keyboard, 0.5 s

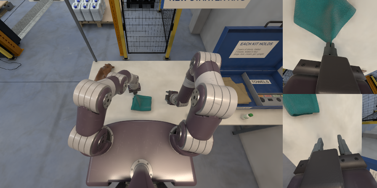R 201 777 393, -13 81 56, 10 -56 83, 50. L -56 859 461, 0 100 5, -97 1 -23, 3. Base. Head 0 62. Camera 1755, 0 88 47, 100 0 0

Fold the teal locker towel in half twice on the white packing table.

R> a9 r8 w4 i3 e2 j6 L> d3 r48 s9 i4 q8 l2 x3
